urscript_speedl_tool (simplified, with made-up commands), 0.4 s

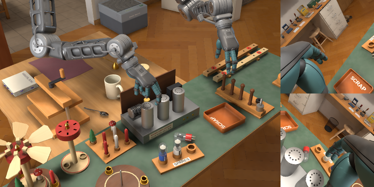R -6 812 1047, 0 100 -1, 80 -1 -60, 85, tips 15 -3 125, 24 97 125, 6 97 125, -10 40 66. L 301 748 1164, 0 100 -1, -27 1 96, 96, tips 15 12 123, 23 -106 124, 6 -106 125, -10 -40 66. Base. Camera 1770, -2 61 80, 100 4 0

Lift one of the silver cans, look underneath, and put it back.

right: speedl(in_tool([0.004, -0.007, 0.088, 0.00, 0.00, -0.02]), a=5)
right: rq_move(105)
right: set_thumb([0.000, 0.037, 0.001])
right: set_index([0.000, -0.043, 0.000])
right: set_middle([0.000, -0.043, 0.000])
right: set_ring([0.000, 0.000, 0.000])
left: speedl(in_tool([0.000, 0.000, 0.000, 0.00, 0.00, 0.00]), a=5)
left: rq_move(0)
left: set_thumb([0.000, 0.000, 0.000])
left: set_index([0.000, 0.000, 0.000])
left: set_middle([0.000, 0.000, 0.000])
left: set_ring([0.000, 0.000, 0.000])
set_base([0.000, 0.000, 0.000])
